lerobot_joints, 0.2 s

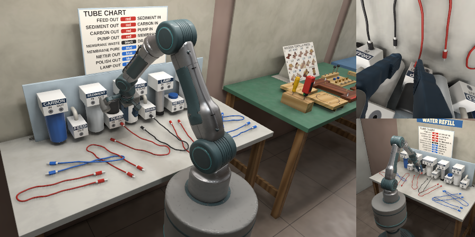R joints -24 25 112 -25 28 29, 572 183 118, 36 -6 -93, -23 96 -15, 33. Torso joints 96. Base. Camera -626 431 796, 80 -35 -49, -37 -93 6
{"j1.pos": -23.5, "j2.pos": 24.7, "j3.pos": 111.7, "j4.pos": -25.0, "j5.pos": 27.6, "j6.pos": 29.2, "grip.pos": 36, "t1.pos": 96.0, "forward.pos": 0.0, "left.pos": 0.0, "turn_left.pos": 0.0}

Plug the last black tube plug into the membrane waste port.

{"j1.pos": -15.8, "j2.pos": 21.8, "j3.pos": 115.0, "j4.pos": -7.1, "j5.pos": 19.3, "j6.pos": 10.3, "grip.pos": 36, "t1.pos": 95.8, "forward.pos": 0.1, "left.pos": 0.1, "turn_left.pos": 0.0}
